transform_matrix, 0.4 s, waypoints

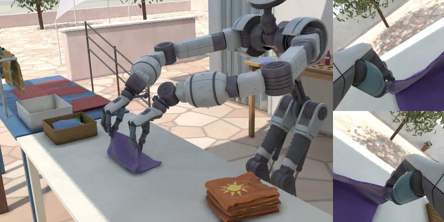R 978 -115 117, 21 1 -98, 98 8 21, 0, tips 22 54 153, 29 70 156, 4 60 153. L 956 105 115, 21 2 -98, -98 -7 -21, 0, tips 23 -46 154, 31 -64 155, 7 -61 153. Base. Camera 1618 1519 747, -47 -83 -30, -86 51 -5
right matrix: -0.080 0.975 0.207 0.978 0.997 0.078 0.015 -0.115 -0.002 0.208 -0.978 0.117; gripper: 0.000; thumb: 0.022 0.054 0.153; index: 0.029 0.070 0.156; middle: 0.004 0.060 0.153
left matrix: 0.071 -0.976 0.205 0.956 -0.997 -0.068 0.024 0.105 -0.009 -0.206 -0.978 0.115; gripper: 0.000; thumb: 0.023 -0.046 0.154; index: 0.031 -0.064 0.155; middle: 0.007 -0.061 0.153
base: 0.000 0.000 0.000

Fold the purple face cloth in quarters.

right matrix: -0.113 0.910 0.399 0.943 0.994 0.101 0.050 -0.120 0.005 0.402 -0.916 0.089; thumb: 0.026 0.091 0.136; index: 0.029 0.043 0.143; middle: 0.007 0.049 0.148
left matrix: 0.097 -0.914 0.394 0.914 -0.995 -0.086 0.045 0.098 -0.007 -0.396 -0.918 0.087; thumb: 0.026 -0.085 0.136; index: 0.029 -0.037 0.142; middle: 0.007 -0.053 0.148
